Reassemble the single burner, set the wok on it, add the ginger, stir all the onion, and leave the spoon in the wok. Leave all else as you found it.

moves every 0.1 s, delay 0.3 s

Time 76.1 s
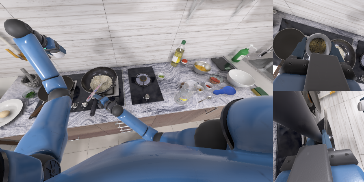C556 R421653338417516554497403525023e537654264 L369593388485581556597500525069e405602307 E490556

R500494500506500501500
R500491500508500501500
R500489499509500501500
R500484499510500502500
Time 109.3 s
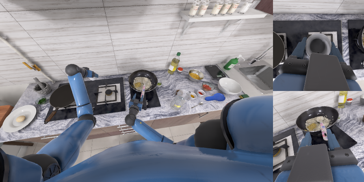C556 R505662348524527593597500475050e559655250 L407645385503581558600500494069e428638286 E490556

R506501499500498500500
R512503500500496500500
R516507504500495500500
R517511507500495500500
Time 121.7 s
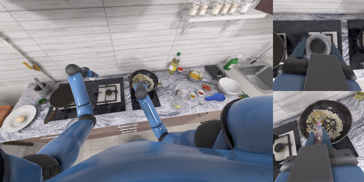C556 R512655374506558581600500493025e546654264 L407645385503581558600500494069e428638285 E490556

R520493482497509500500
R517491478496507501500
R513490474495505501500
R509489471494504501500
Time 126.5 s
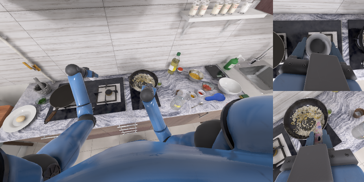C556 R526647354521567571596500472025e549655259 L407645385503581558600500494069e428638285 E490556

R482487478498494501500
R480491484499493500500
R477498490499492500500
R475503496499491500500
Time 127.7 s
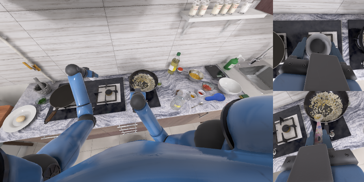C556 R500646347498569572600500503025e546655261 L407645385503581558600500494069e428638286 E490556

R502515530507502500500
R508519526510505500500
R515523519512508500500
R520524512513510499500
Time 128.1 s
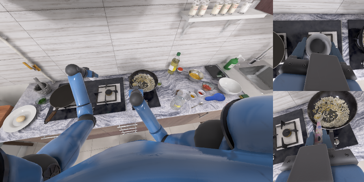C556 R499652359498563578600500503025e546655261 L407645385503581558600500494069e428638286 E490556

R524526502513510499500
R525527494514508499500
R521525488513505498500
R515522486511503498500
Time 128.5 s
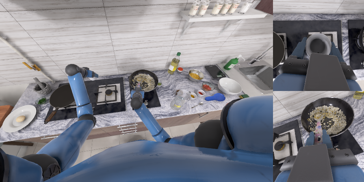C556 R508664364511544589599500488025e552655255 L407645385503581558600500494069e428638285 E490556

R509516488508502498500
R505512492505501499525
R502506496
hold
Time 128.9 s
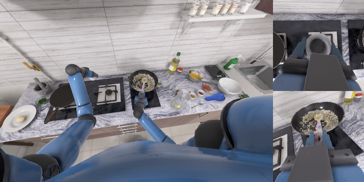C556 R513673359516529595599500484025e560655247 L407645385503581558600500494069e428638286 E490556

R500499500500500500500
hold
hold
hold
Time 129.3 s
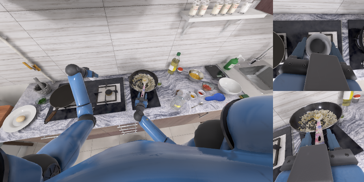C556 R514674359516528595599500484050e561654246 L407645385503581558600500494069e428638285 E490556

hold
hold
hold
R500491497
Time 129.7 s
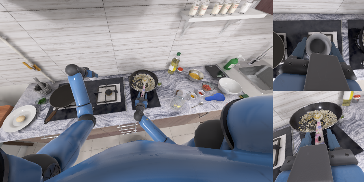C556 R514674359516528595599500484050e561654246 L407645385503581558600500494069e428638286 E490556

R500481496
R501472500499499500500
R503465507498498500500
R507468523496498500500
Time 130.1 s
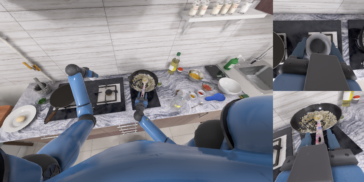C556 R514668358515528595599500484050e561654245 L407645385503581558600500494069e428638285 E490556

R511475538494497500500
R513479545493496500500
R513480547493496501500
R513480547493496501500
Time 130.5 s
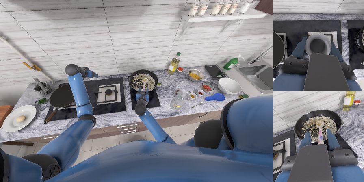C556 R517655370511535593599499488050e555655250 L407645385503581558600500494069e428638286 E490556

R514480545493495500500
R514480544493495500500
R513480544493496501500
R512481544493496501500
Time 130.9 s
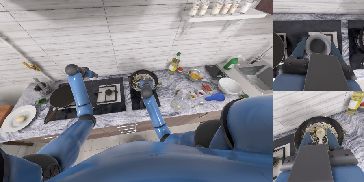C556 R523646391505545589600499495050e547654268 L407645385503581558600500494069e428638285 E490556

R511482540493496501500
R509486530495497500500
R507490520497499500500
R503495509
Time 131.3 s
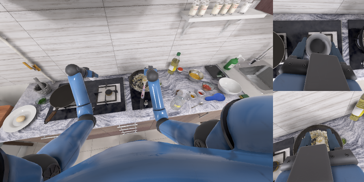C556 R528638410499554584600500501050e544647290 L407645385503581558600500494069e428638285 E490556

R501498501
R500498499500500500500
R500499499
hold
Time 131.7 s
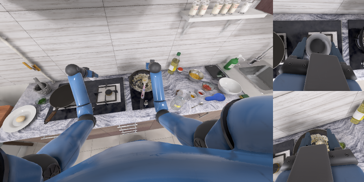C556 R529637413498556583600500502050e544644297 L407645385503581558600500494069e428638285 E490556

hold
hold
hold
hold
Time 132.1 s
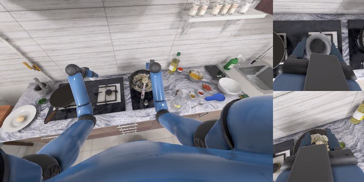C556 R529637413498556583600500502050e544644297 L407645385503581558600500494069e428638285 E490556

hold
hold
hold
hold
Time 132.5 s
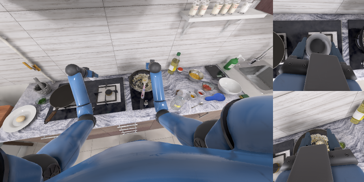C556 R529637413498556583600500502050e544644297 L407645385503581558600500494069e428638286 E490556

hold
hold
hold
hold
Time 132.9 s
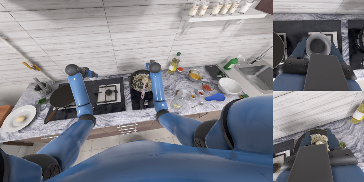C556 R529637413498556583600500502050e544644297 L407645385503581558600500494069e428638285 E490556

hold
hold
hold
hold
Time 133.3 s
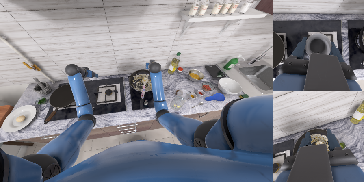C556 R529637413498556583600500502050e544644297 L407645385503581558600500494069e428638286 E490556

hold
hold
hold
hold
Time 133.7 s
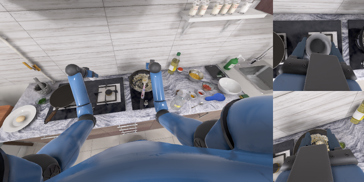C556 R529637413498556583600500502050e544644297 L407645385503581558600500494069e428638285 E490556

hold
hold
hold
hold
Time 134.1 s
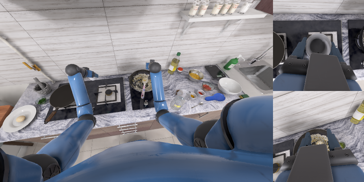C556 R529637413498556583600500502050e544644297 L407645385503581558600500494069e428638285 E490556

hold
hold
hold
hold
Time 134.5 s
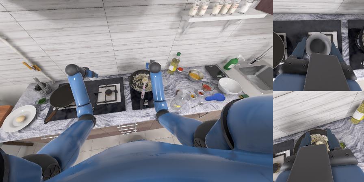C556 R529637413498556583600500502050e544644297 L407645385503581558600500494069e428638285 E490556

hold
hold
hold
hold
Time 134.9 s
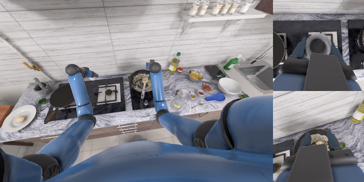C556 R529637413498556583600500502050e544644297 L407645385503581558600500494069e428638285 E490556

hold
hold
hold
hold
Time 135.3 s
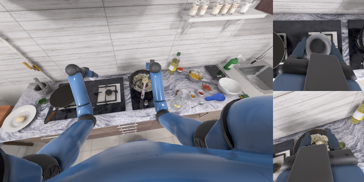C556 R529637413498556583600500502050e544644297 L407645385503581558600500494069e428638285 E490556

hold
hold
hold
hold
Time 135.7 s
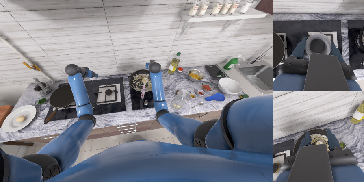C556 R529637413498556583600500502050e544644297 L407645385503581558600500494069e428638285 E490556

hold
hold
hold
hold
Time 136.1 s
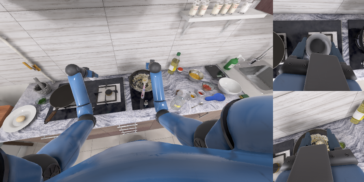C556 R529637413498556583600500502050e544644297 L407645385503581558600500494069e428638285 E490556

hold
hold
hold
hold
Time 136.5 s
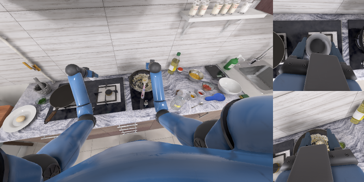C556 R529637413498556583600500502050e544644297 L407645385503581558600500494069e428638285 E490556

hold
hold
hold
hold
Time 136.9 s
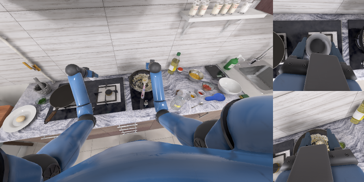C556 R529637413498556583600500502050e544644297 L407645385503581558600500494069e428638285 E490556

hold
hold
hold
hold
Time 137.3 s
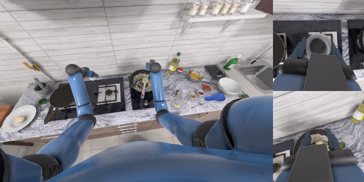C556 R529637413498556583600500502050e544644297 L407645385503581558600500494069e428638285 E490556

hold
hold
hold
hold
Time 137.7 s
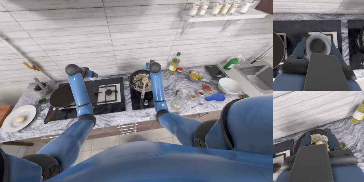C556 R529637413498556583600500502050e544644297 L407645385503581558600500494069e428638285 E490556

hold
hold
hold
hold
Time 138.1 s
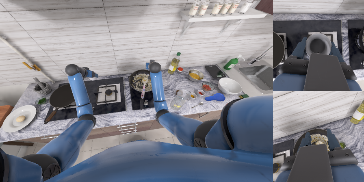C556 R529637413498556583600500502050e544644297 L407645385503581558600500494069e428638285 E490556

hold
hold
hold
hold
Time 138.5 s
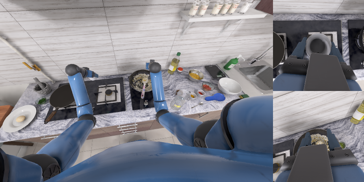C556 R529637413498556583600500502050e544644297 L407645385503581558600500494069e428638285 E490556

hold
B500499500
B500496500
B500492500
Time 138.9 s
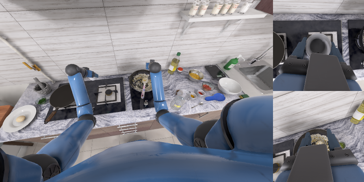C556 R529637413498556583600500502050e544644297 L407645385503581558600500494069e428638285 E490556

B501488500
B501484499
B501480499
B500477500
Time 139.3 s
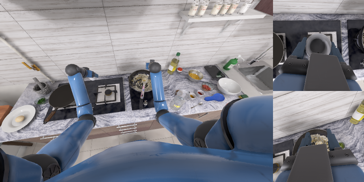C556 R529637414499556583600500502050e544644297 L407645385503581558600500494069e428638286 E490556

B501473500
B501469499
B501465499
B501462499
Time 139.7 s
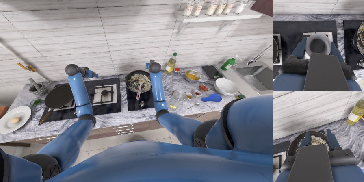C556 R529637414499556583600500502050e542644297 L407645385503581558600500494069e427638285 E490556

B502459499
B502456499
B502453499
B502450499
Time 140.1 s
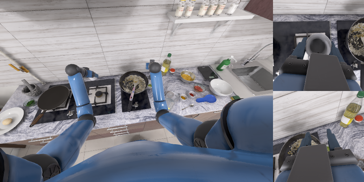C556 R529637414499556583600500502050e544644297 L407645385503581558600500494069e429638286 E490556

B502447499
B502445499
B502443499
B502441499
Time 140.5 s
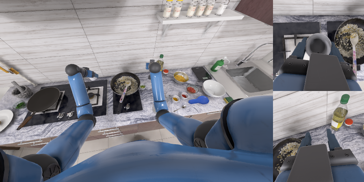C556 R529637413499556583600500502050e544644297 L407645385503581558600500494069e429638286 E490556

B502439499
B502437498
B502436498
B502435499
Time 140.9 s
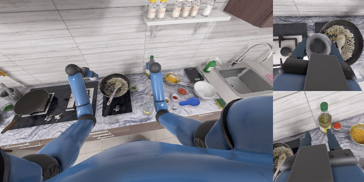C556 R529637413499556583600500502050e544644297 L407645385503581558600500494069e428638286 E490556

B502433499
B502433498
B502433498
B503432499
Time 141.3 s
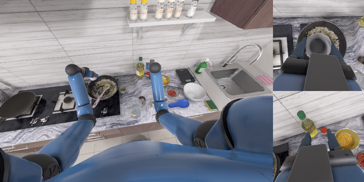C556 R529637413498556583600500502050e540644296 L407645385503581558600500494069e425638285 E490556

B503432499
B502433499
B502433498
B502434498
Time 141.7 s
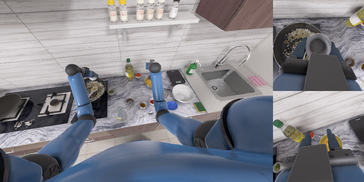C556 R529637413498556583600500502050e544644297 L407645385503581558600500494069e428638286 E490556

B502435499
B502436499
B503437499
B503439499
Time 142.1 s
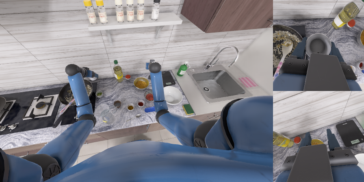C556 R529637413498556583600500502050e540644296 L407645385503581558600500494069e424638285 E490556

B502441499
B502443498
B502446498
B502448499
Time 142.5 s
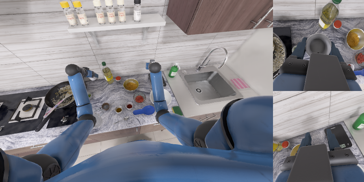C556 R529637413498556583600500502050e540644296 L407645385503581558600500494069e425638284 E490556

B501450499
B501453499
B502456499
B502459499
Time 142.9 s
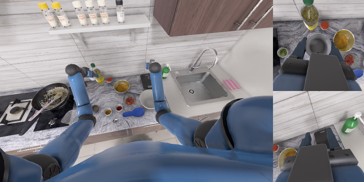C556 R529637413498556583600500502050e543644297 L407645385503581558600500494069e428638285 E490556

B501463499
B501467500
B501470500
B501473499
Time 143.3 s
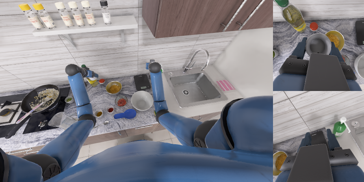C556 R529637413498556583600500502050e543644297 L407645385503581558600500494069e428638285 E490556

B501477499
B501481500
B501485500
B500489500
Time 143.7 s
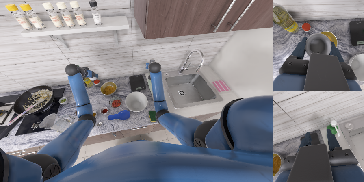C556 R529637413498556583600500502050e543644297 L407645385503581558600500494069e428638286 E490556

B500493500
hold
hold
hold
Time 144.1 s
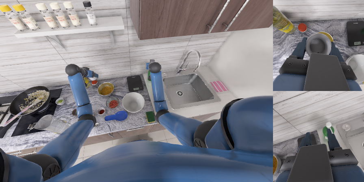C556 R529637413498556583600500502050e543644297 L407645385503581558600500494069e428638285 E490556

hold
hold
hold
hold
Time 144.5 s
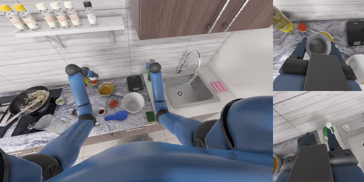C556 R529637413499556583600500502050e544644297 L407645385503581558600500494069e429638286 E490556

hold
hold
hold
hold
